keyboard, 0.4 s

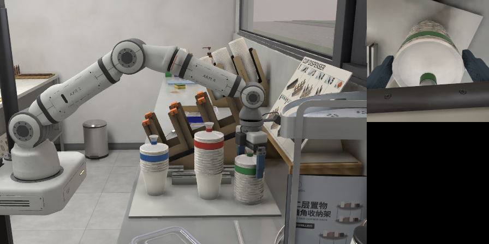R 197 459 1146, 0 100 0, 35 0 -94, 104. Camera 573, 0 26 96, 100 1 0

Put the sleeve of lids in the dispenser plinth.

> x2
